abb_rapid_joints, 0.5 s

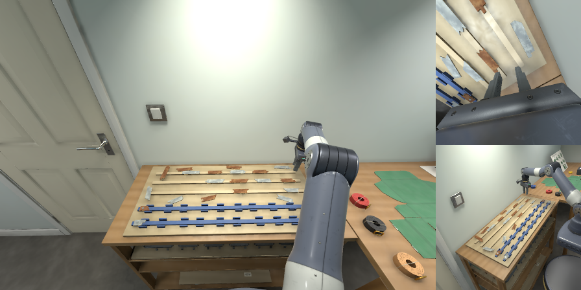R joints 17 60 39 1 80 -95, 670 -177 95, 3 1 -100, 98 -21 3, 32. Torso joints 483. Base. Camera 29 162 674, 80 8 -59, 10 -99 0
MoveAbsJ [16.6,59.6,38.8,0.9,79.8,-94.6], vmax, fine, tool0;
g_MoveTo 31.5;
Set_torso [483.1];
Set_base [0.0,0.0,0.0];

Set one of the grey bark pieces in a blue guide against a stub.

MoveAbsJ [13.1,75.9,9.7,1.0,91.9,-106.2], vmax, fine, tool0;
Set_base [0.1,-0.2,0.0];
